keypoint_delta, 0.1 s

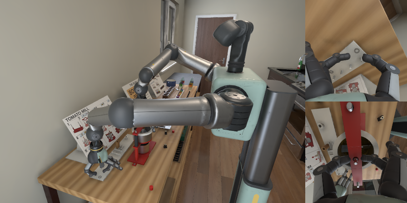R -56 491 871, 2 100 3, 95 -1 -33, 22, tips 0 -22 129, 23 78 145, 0 18 130, -23 77 145. L -261 645 656, 0 100 -2, -90 -1 -43, 26, tips 0 23 129, 23 -103 129, 0 -21 130, -23 -102 129. Base. Camera 676, 0 36 93, 100 -1 0

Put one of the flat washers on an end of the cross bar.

R499504500515499495487500505t500512494i500501500m500481488r500501500 L499506498498501501506500505t500500500i500501500m500500500r500499499 B500500500
